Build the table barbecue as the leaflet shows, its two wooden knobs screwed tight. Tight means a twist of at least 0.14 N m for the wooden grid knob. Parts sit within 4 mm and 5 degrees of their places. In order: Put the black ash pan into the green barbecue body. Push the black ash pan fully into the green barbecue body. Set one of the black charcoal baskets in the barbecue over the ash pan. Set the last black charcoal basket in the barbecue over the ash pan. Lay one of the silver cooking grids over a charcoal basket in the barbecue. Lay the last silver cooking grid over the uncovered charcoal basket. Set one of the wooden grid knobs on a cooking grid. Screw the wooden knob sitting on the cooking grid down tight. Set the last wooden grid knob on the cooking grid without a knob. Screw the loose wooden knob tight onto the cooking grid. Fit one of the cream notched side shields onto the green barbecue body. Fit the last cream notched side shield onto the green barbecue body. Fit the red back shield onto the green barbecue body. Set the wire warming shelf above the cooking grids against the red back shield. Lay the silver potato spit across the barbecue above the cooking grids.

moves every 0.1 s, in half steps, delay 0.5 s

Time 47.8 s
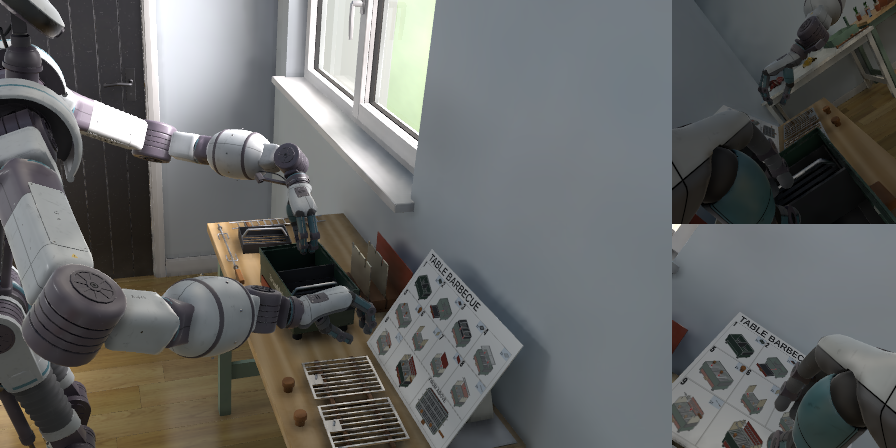C525 R527717577557579522574438528024t522536653i530580655m506581655e416647470 L494719677514595473467530590022t521463653i529421655m506421655e378679754

L461526605499506503500e465490523
L463528604499506503500e469492518
L462530602e472494516
L460532603501504502500e474494515
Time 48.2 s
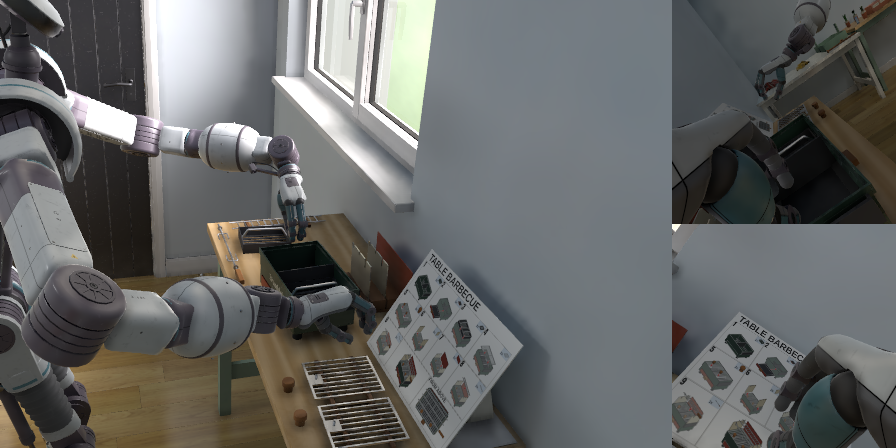C525 R527717576557579522574438528024t522536653i530580655m506581655e416647470 L486722699512595473470530590022t521463653i530421655m506421655e367678761

L460532603501504502500e478492514
L462532602501506502500
L463530601
L465530595501504502500
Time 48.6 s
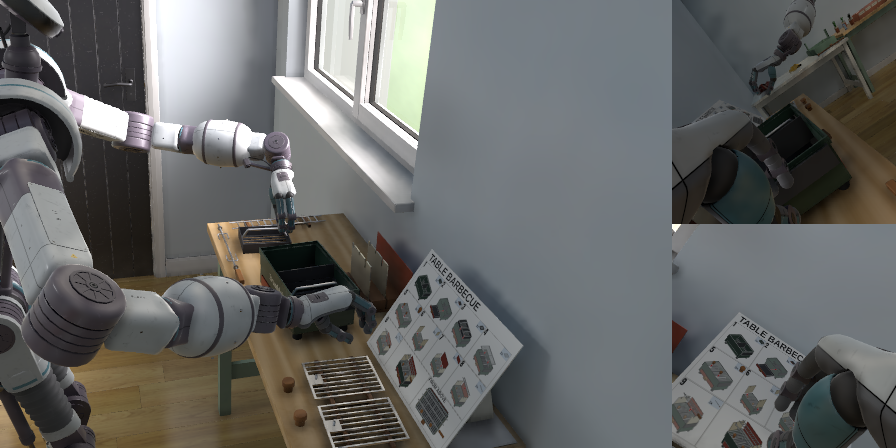C525 R527717577558579522574438528024t522536653i530580655m506581655e416647470 L478727720510595472473530591022t521463653i530421655m506421655e359677766

L468526586
L472522574e502488506
L478518558503502501500
L484514544
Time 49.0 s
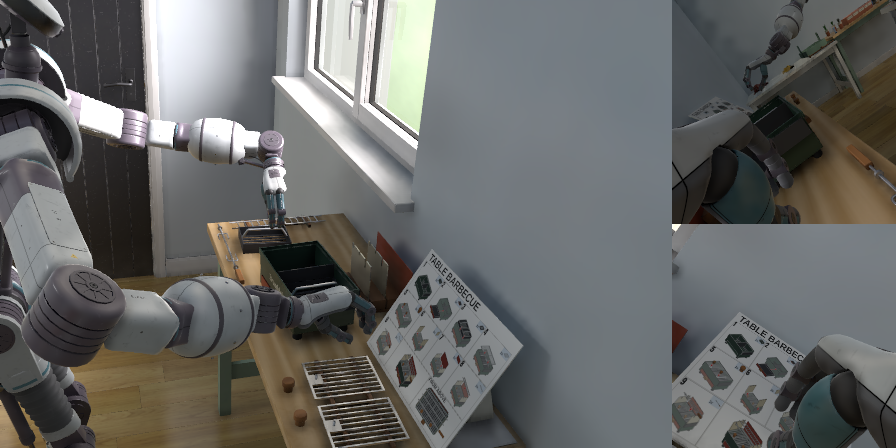C525 R527717577557579522574439528024t522536653i530580655m506581655e416647470 L470733739509595471475530592022t521463653i530421655m506421655e354676769

L489510524
hold
hold
hold
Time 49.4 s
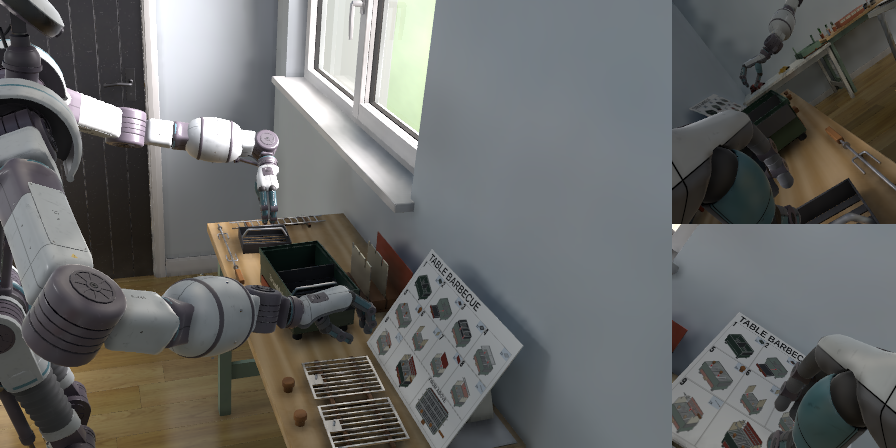C525 R527717577557579522574439528024t522536653i530580655m506581655e416647470 L464739757508595471477530592022t521463653i529421655m506421655e353675769

L502516499501500502500
L502532499499502503500
L501542497
L502538496
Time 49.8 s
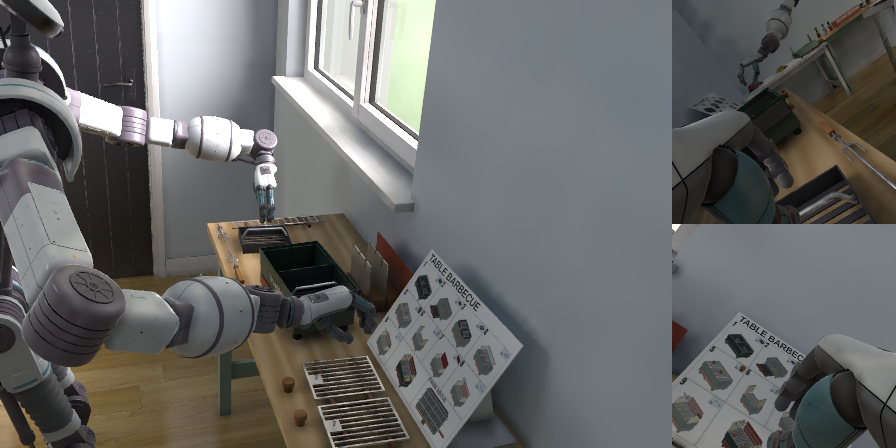C525 R527717577557579522574439528024t522536653i530580655m506581655e416647470 L461740763508596472478530593022t521463653i529421655m506421655e353674770

L502530499
L500522500
L499512498
hold
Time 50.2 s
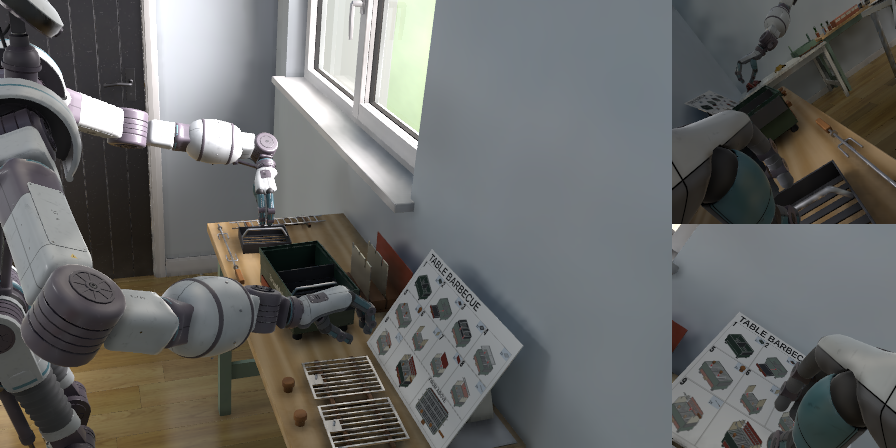C525 R527717576557579522574439528024t522536653i530580655m506581655e416647470 L461743763507596472478529593022t521463653i529421655m506421655e355675768

hold
hold
Lt500496500i500504500m500504500
Lt500494500i500505500m500505500
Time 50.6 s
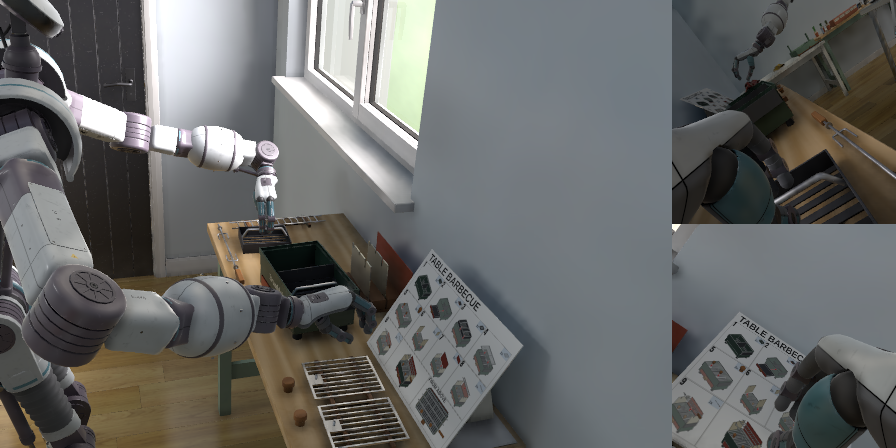C525 R527717577557579522574438528024t522536653i530580655m506581655e416647470 L461750763507596471478530593022t521463653i529421655m506421655e357678766

Li500506500m500505500
Lt500495500i500506500m500506500
Lt500495500i500506500m500505500
Lt500495500i500506500m500506500
Lt500495500i500501500m500500499
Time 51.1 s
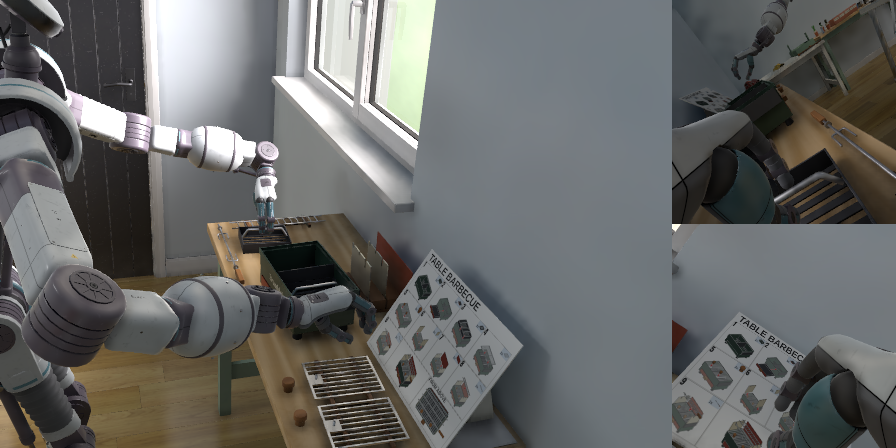C525 R527717576557579522574439528024t522536653i530580655m506581655e416647470 L461751763507596471478529593018t521461654i529423655m506423655e357678766

Lt501491497i500506497m500503498
Lt502482493i500512495m500506497
Lt503476490i500517493m501509496
hold
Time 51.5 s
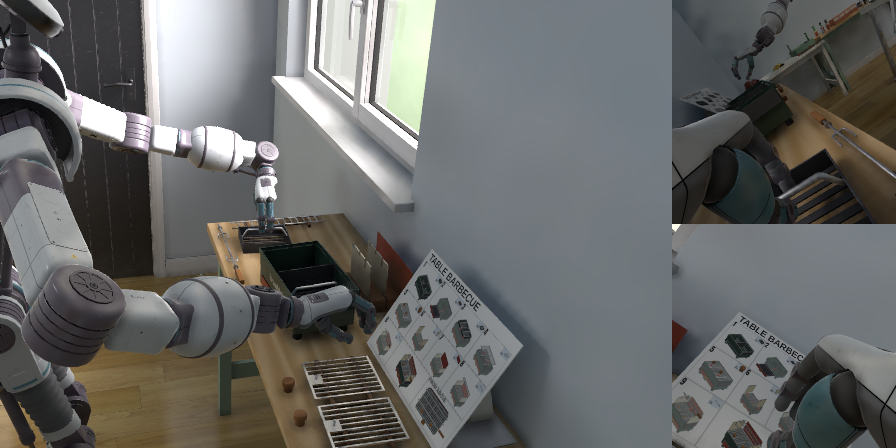C525 R527717576557579522574439528024t522536653i530580655m506581655e416647470 L461751763507596471478529593005t521455654i530430655m506429655e357678766

Li499516494m501508497
L500490500
L500478500i498515494
L500466500
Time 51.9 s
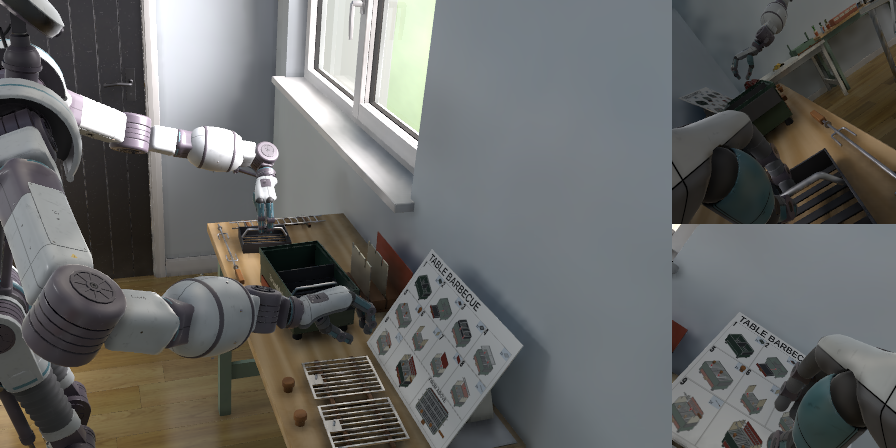C525 R527717577557579522574439528024t522536653i530580655m506581655e416647470 L461751763506596471478529593002t522453653i530431654m505430654e357678766

L500460500
L500466500e492484513
hold
hold
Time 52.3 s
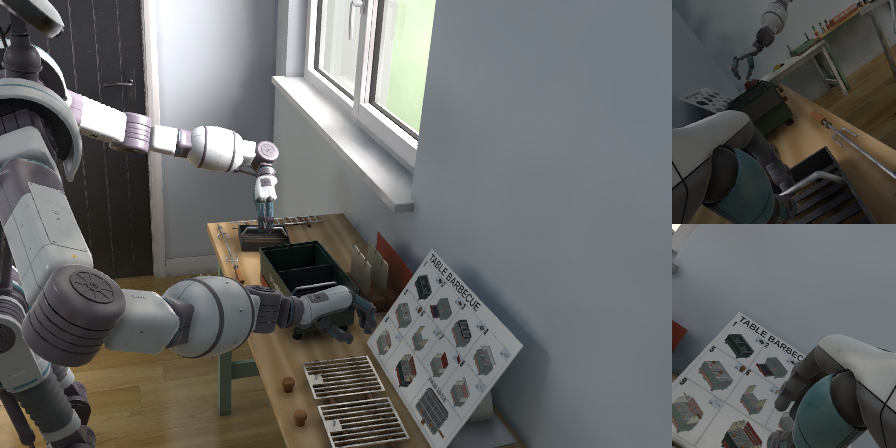C525 R527717577557579522574439528024t522536653i530580655m506581655e416647470 L461750763506596471478529593000t522452653i531433654m506431655e357678766

Lt503482493i500513494
L500498500
L500494500t501491496i500507497m500502499
L500484500t500501500i499500500m500501500
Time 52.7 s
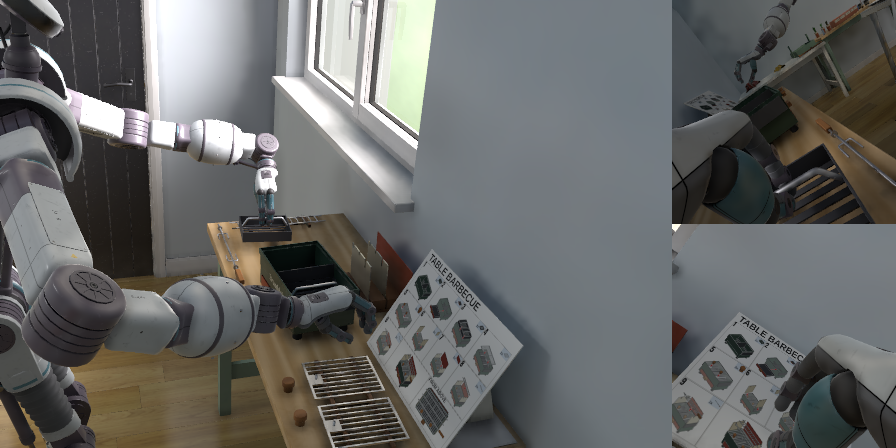C525 R527717577557579522574438528024t522536653i530580655m506581655e416647470 L462743763507596472478529593000t522447651i529435654m506436653e355676768

L500482500i499500500m500499500
Li499499500
L499498498t500500499m500498500
Li500499500m500498500
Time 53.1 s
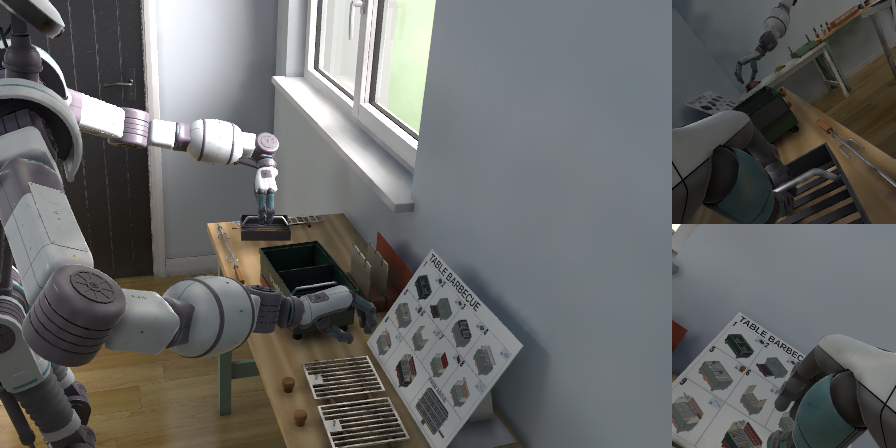C525 R527717577557579522574439528024t522536653i530580655m506581655e416647470 L462743763507596472478529593000t521446651i530435653m506436653e355675769

Lt501504500i500495500m500494500
Lt501511501i501489500m500488500
Lt501513501i501488500m500487500
Lt500510501m500492501
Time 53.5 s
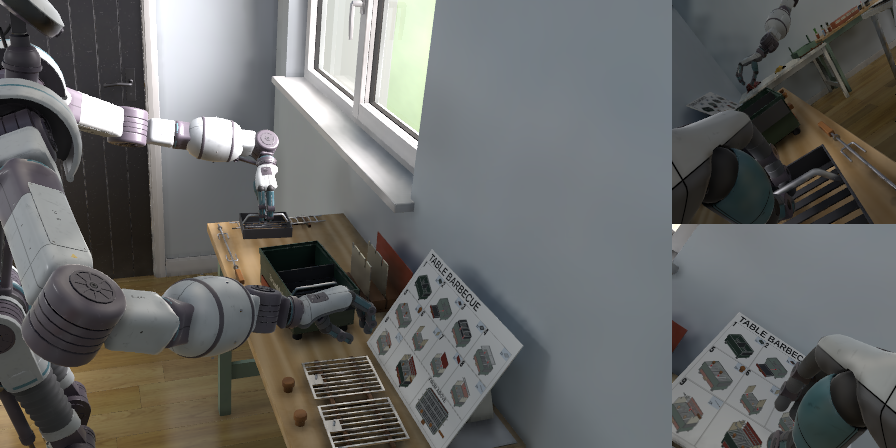C525 R527717577558579522574438528024t522536653i530580655m506581655e416647470 L462741763507596472478529593000t521449652i529433654m506435653e354675769

Lt500503501i500498501m499498501
Li500501501m499501501
Lt500498500i500502500
Lm500501500
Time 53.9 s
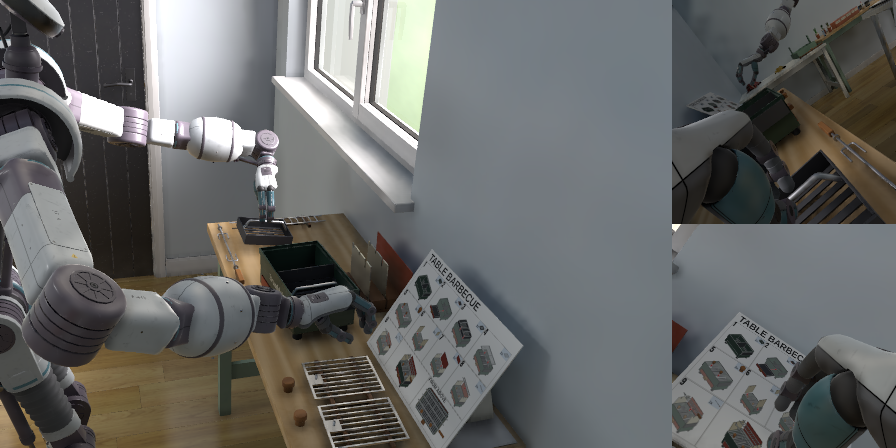C525 R527717577557579522574438528024t522536653i530580655m506581655e416647470 L462741763507596471478529593013t522458652i529425654m506425653e354675769

L497502499502492499500
L494506494502478499500
L491520494502476499500
L493536497499484498500
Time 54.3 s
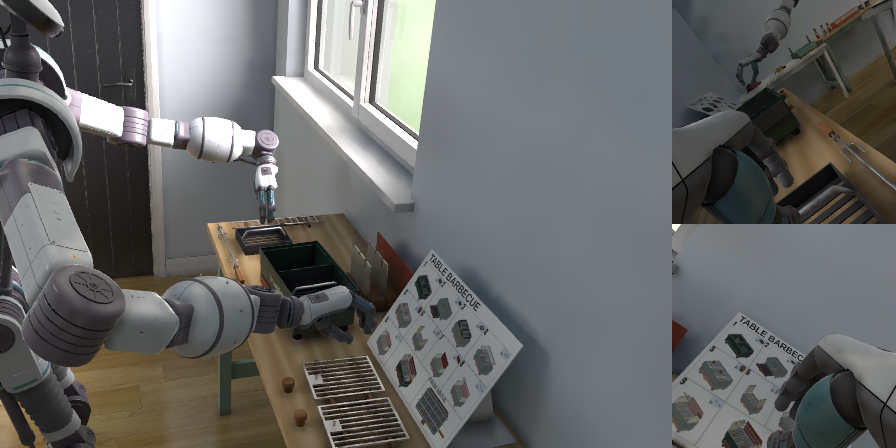C525 R527717577557579522574439528024t522536653i530580655m506581655e416647470 L461741763507596471478529593023t522464653i530420655m505420654e354675769

L498544501
L502542499
L504524499
L500510500
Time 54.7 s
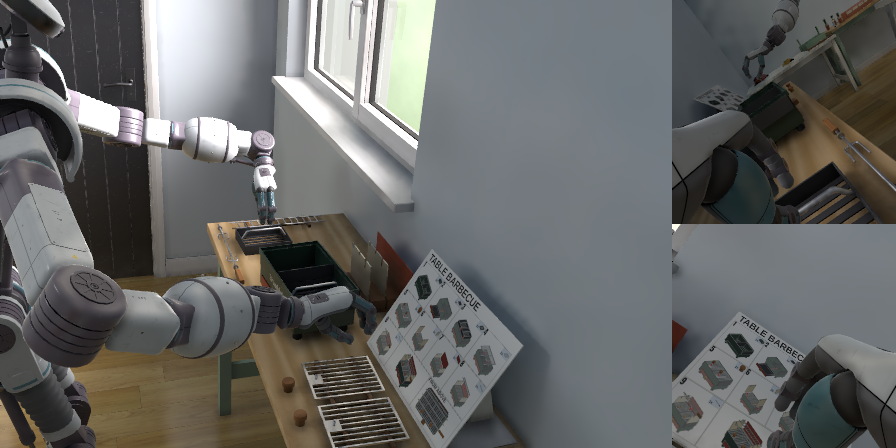C525 R527717576557579522574439528024t522536653i530580655m506581655e416647470 L461742762508596473472528592021t522463653i530421654m506421654e350675770

hold
hold
hold
Lt500497500i500503500m500503500
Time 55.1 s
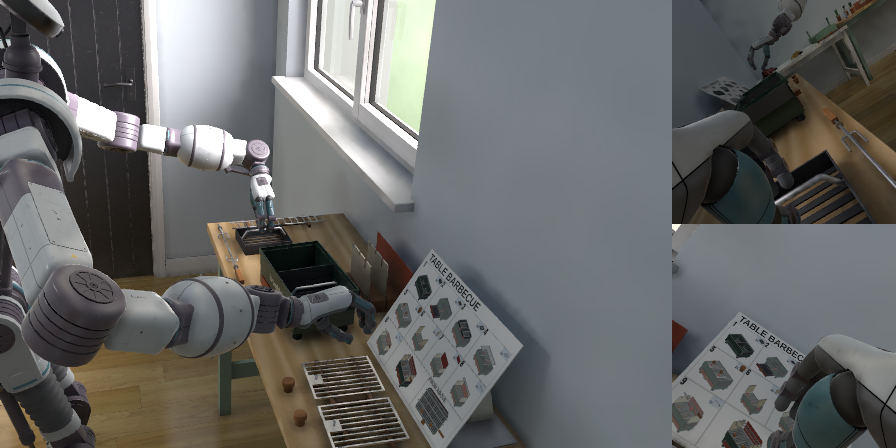C525 R527717577557579522574439528024t522536653i530580655m506581655e416647470 L460749762511596473466529589021t522463653i530421654m506421654e347679769

L502500499t500495500i500504500m500505500
Li500504500m500505500
Lt500496500i500504500m500505500
Lt500496500i500504500m500505500
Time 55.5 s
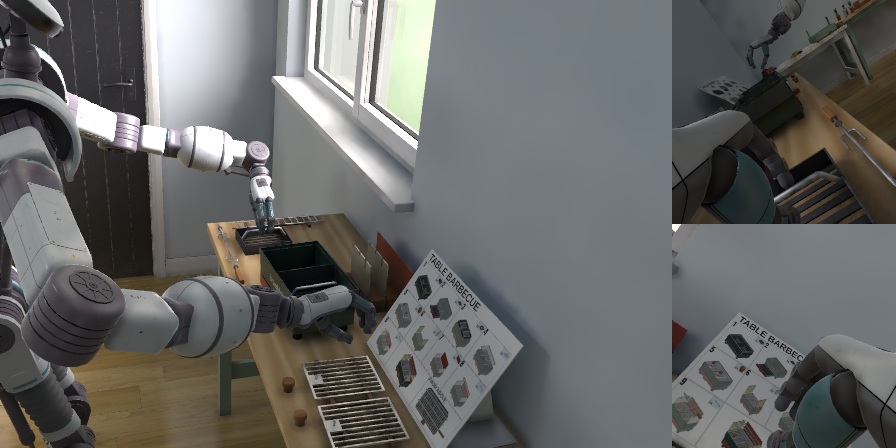C525 R527717576558579522574438528024t522536653i530580655m506581655e416647470 L460751762511596473466529589021t522463653i530421654m506421654e348680769

Lt500496500i500504500m500505500
Lt499496500i500505500m500499500
Lt499496500i500505500m500498500
Lt500496499i500503499m500503499
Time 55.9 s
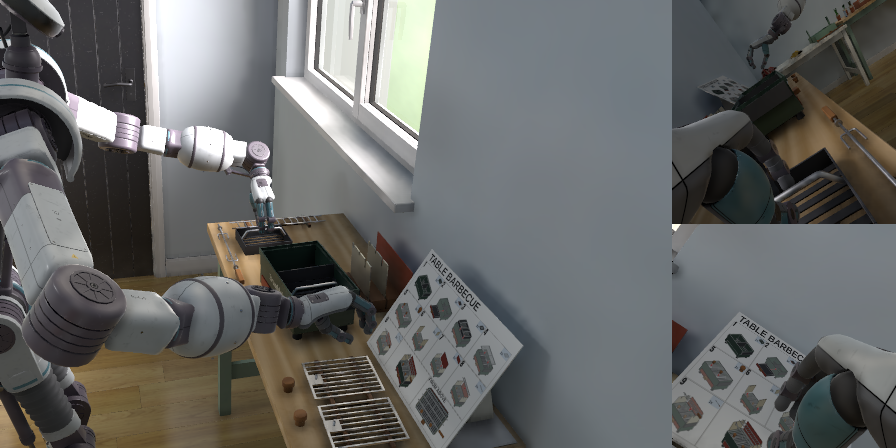C525 R527717576557579522574439528024t522536653i530580655m506581655e416647470 L461751762511596473466529589012t522458653i530425654m506426654e348680769

Lt502487495i500508496m501507497
Lt503479491i499514493m501510496
Lt503477491i499515494
hold
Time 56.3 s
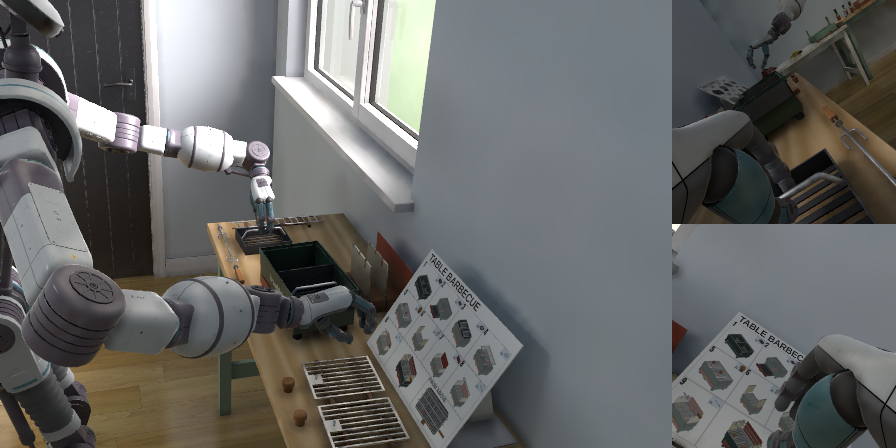C525 R527717576557579522574439528024t522536653i530580655m506581655e416647470 L461751762511596473466529589006t521455654i530429655m505428655e348680769

hold
L500492500
L500478500e492486510
L500466500e490480514
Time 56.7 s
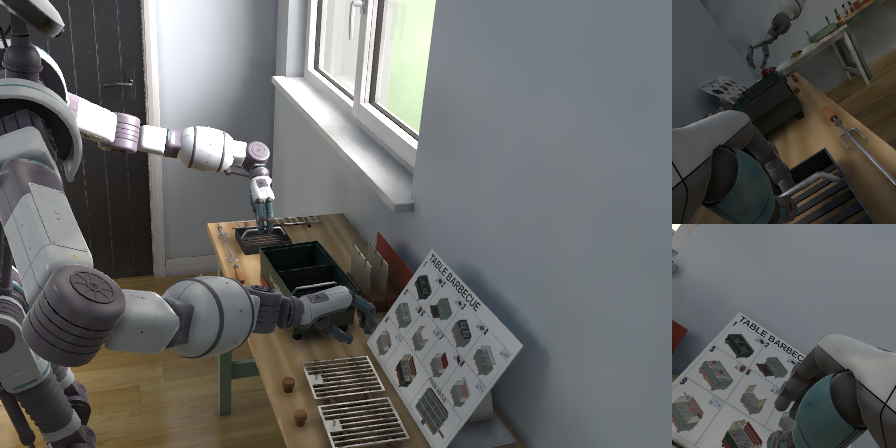C525 R527717577557579522574439528024t522536653i530580655m506581655e416647470 L460751762511596473466529589001t522453652i530431654m506431654e348680769

L500460500
L498466501
hold
hold
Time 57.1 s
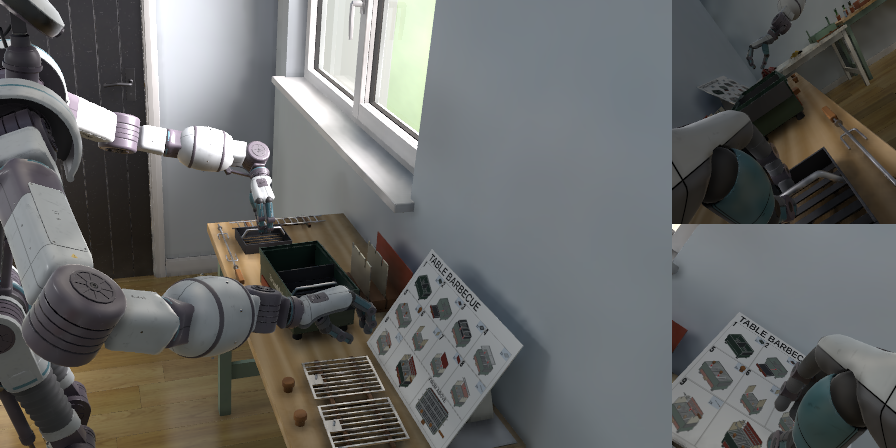C525 R527717577557579522574439528024t522536653i530580655m506581655e416647470 L461751762511596473466529589001t522453653i529431654m506431654e348680769

hold
hold
L508480480
L516462458
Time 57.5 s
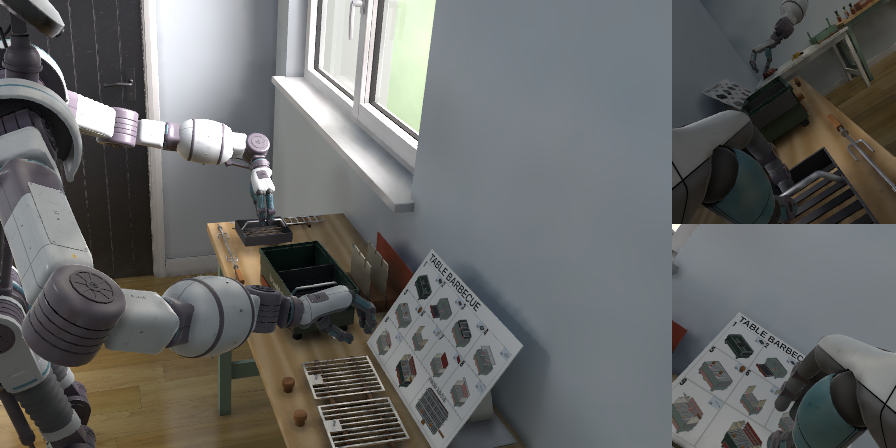C525 R527717577558579522574438528024t522536653i530580655m506581655e416647470 L460743762511596473466529589001t522453653i529431654m506431654e346676771

L523444437
L526438427502498499500
L532434421e504486507
L532434421e512484504
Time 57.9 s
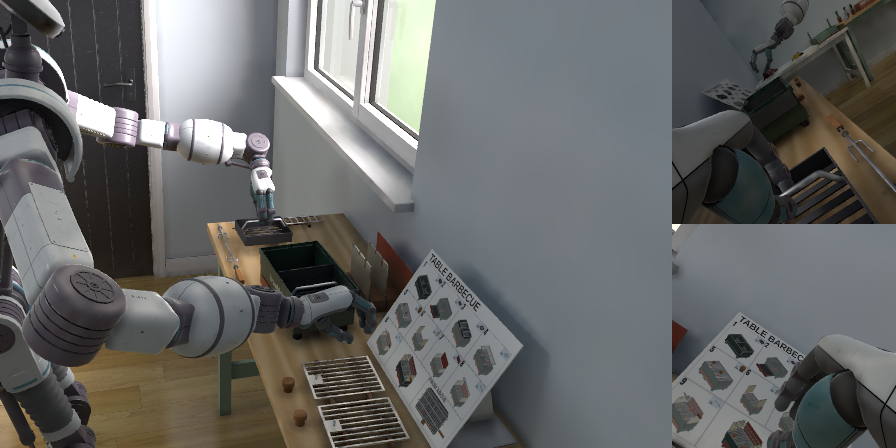C525 R527717577557579522574439528024t522536653i530580655m506581655e416647470 L461743762511596473466529589001t522453653i529431654m506431654e346676771

L533436419e517488501
L531438417498500497500e521490498
L532442414
L534444413
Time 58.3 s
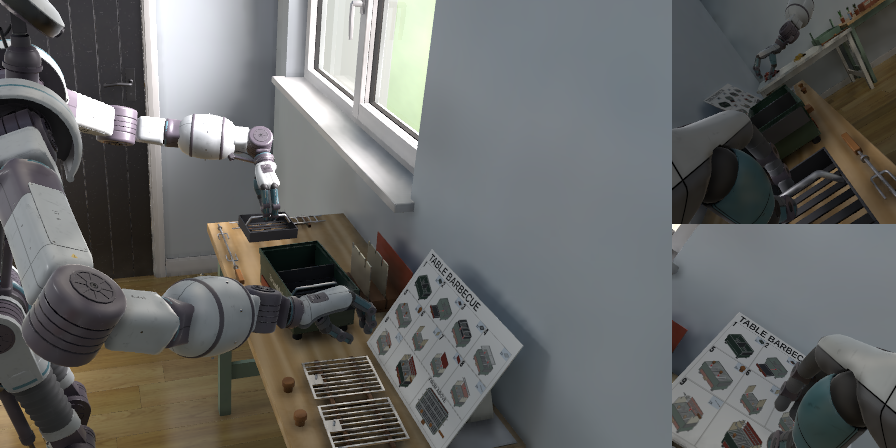C525 R527717577557579522574438528024t522536653i530580655m506581655e416647470 L466732748511596474465528589001t522453653i529431654m506431654e345675772

L536452409
L536462406e541498485
L539476403499498498500e543502481
L538490401e544508476
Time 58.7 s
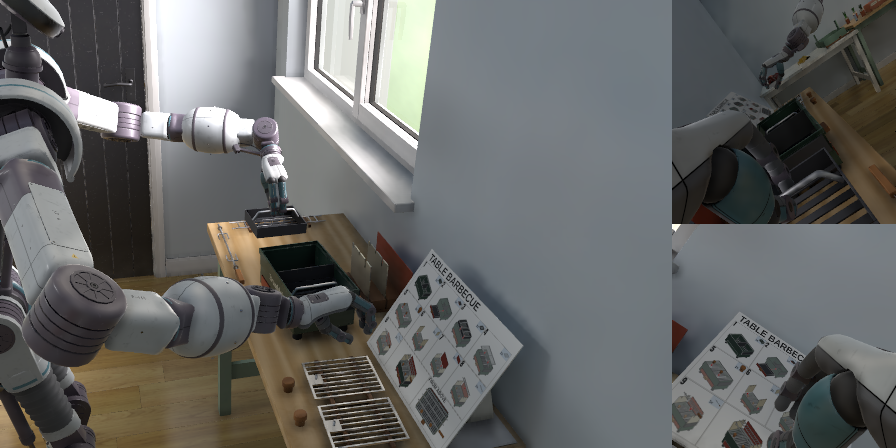C525 R527717577557579522574439528024t522536653i530580655m506581655e416647470 L472719732512596474465529589001t522453653i529431654m506431654e349672773

L535506400e545516470
L534512406e544518469
L530516418499500498500e538518470
L524516431e531516475
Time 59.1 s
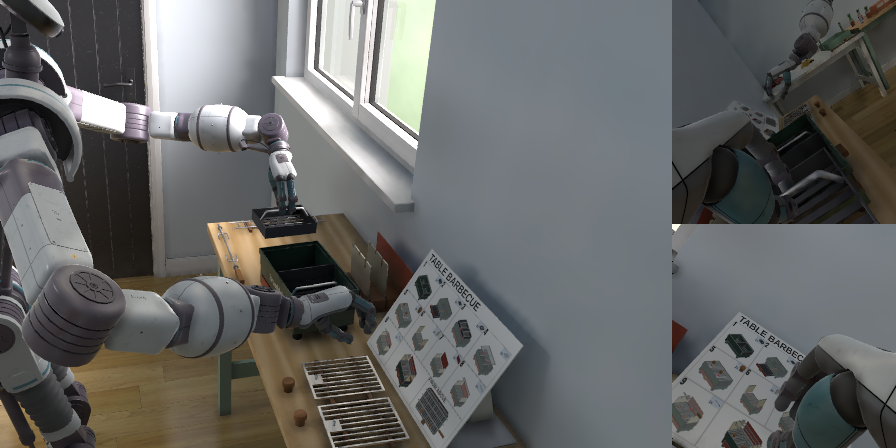C525 R527717577557579522574439528024t522536653i530580655m506581655e416647470 L480710712512596474465529589001t522453653i529431654m506431654e356672770

L518514447e525512479
L512510461e518510483
L508504480e508504490
hold
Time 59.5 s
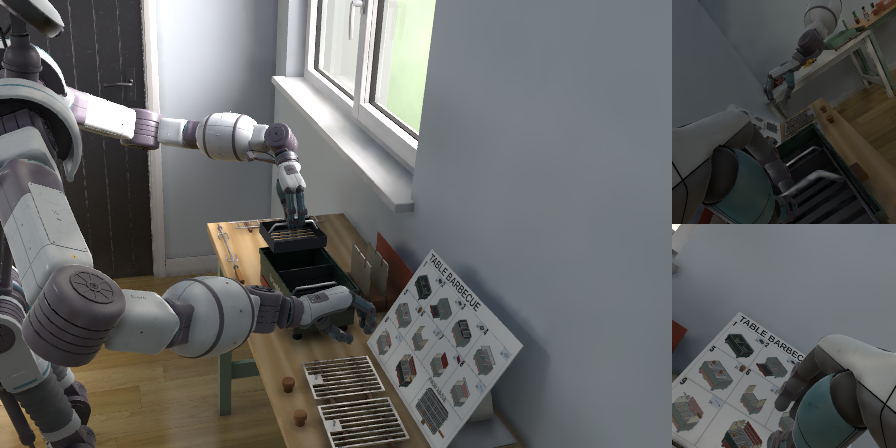C525 R527717576557579522574439528024t522536653i530580655m506581655e416647470 L487712692513596474465529589001t522453653i529431654m506431654e366674764

hold
hold
hold
L497502499501500497500
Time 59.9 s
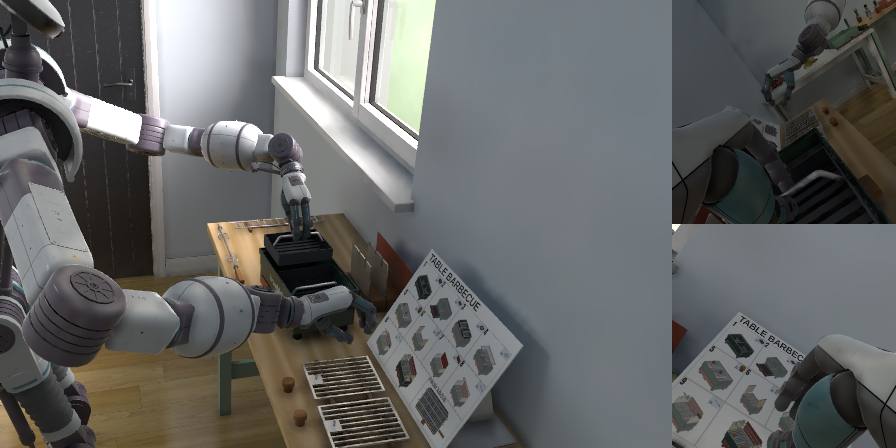C525 R527717577557579522574438528024t522536653i530580655m506581655e416647470 L491715682513596474465530589001t522453653i529431654m506431654e372677759

L497506499499502496500
L498510501
L498510501
L498510501
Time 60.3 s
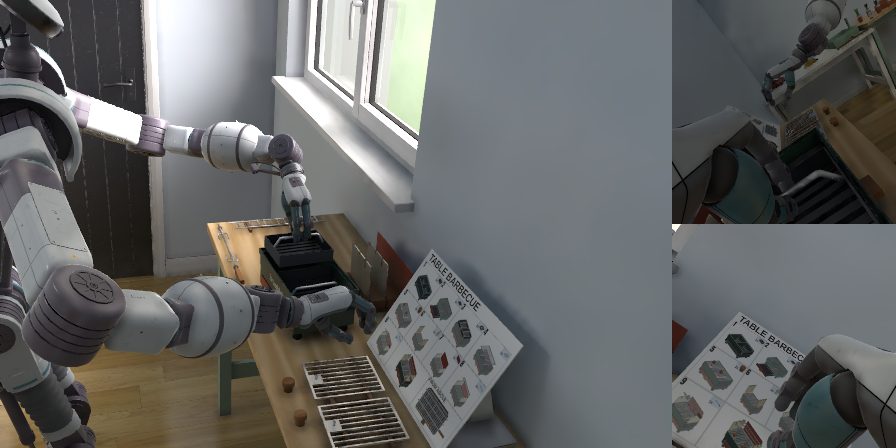C525 R527717577557579522574439528024t522536653i530580655m506581655e416647470 L491715682514595473465530589001t522453653i529431654m506431654e372677759

L500510500
L500510500
L500510500
L500510500
